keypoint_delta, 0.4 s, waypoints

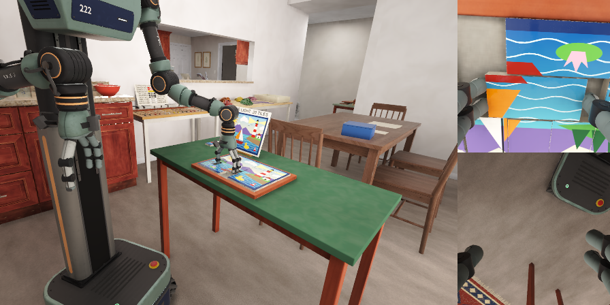R -331 237 514, 0 100 0, -12 0 99, 103, tips 0 -61 146, 12 60 146, -12 60 146. L 10 393 983, 0 100 -1, -70 1 72, 92, tips 0 57 146, 12 -53 147, -12 -53 147. Base. Camera 422, 2 32 95, 100 -5 0

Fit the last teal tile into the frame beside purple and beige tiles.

R500499500499501505500501496i500500500m500500500 L500500500497501502503501496t500502500i500498500m500498500 B500500500
